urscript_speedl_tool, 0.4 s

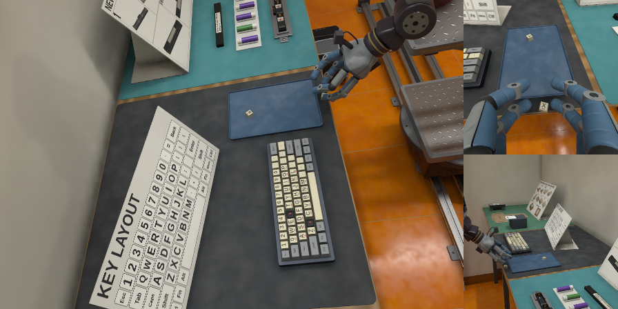R 85 679 649, -73 68 3, 4 0 100, 30, tips 18 -23 147, 18 23 147, -18 23 147, -18 -23 147. Base. Camera 731, -17 81 56, 98 21 0

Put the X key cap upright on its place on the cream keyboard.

speedl(in_tool([0.000, 0.000, 0.000, 0.00, 0.00, 0.00]), a=5)
rq_move(195)
set_thumb([0.000, 0.000, 0.000])
set_index([0.000, 0.000, 0.000])
set_middle([0.000, 0.000, 0.000])
set_ring([0.000, 0.000, 0.000])
set_base([0.000, -0.009, 0.000])
